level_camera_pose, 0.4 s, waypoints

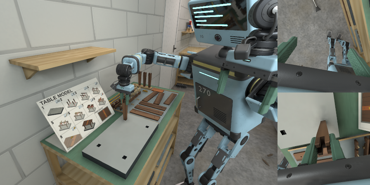R -82 447 799, -1 100 0, -89 -1 47, 26. L 280 181 354, 0 100 0, -39 0 92, 110. Base. Camera 621, 1 43 90, 100 -1 0
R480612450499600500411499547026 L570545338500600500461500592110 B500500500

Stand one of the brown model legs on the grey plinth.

R480612450499600500411499546050
